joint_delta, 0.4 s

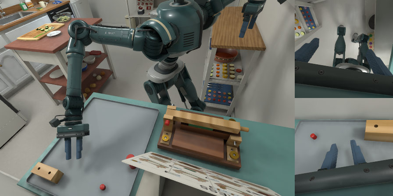R joints 71 142 -117 98 -135 -7 -125, 69 -749 72, 57 -57 -60, -72 -69 -3, 31. L joints 124 49 -91 124 -57 98 -102, 311 161 288, 0 0 -100, 0 -100 0, 110. Torso joints 414. Base. Camera 490 -697 613, -53 47 -70, 73 68 -10

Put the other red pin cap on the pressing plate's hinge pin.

R500500497496500495501500 L503499502504504500505500 B561527550
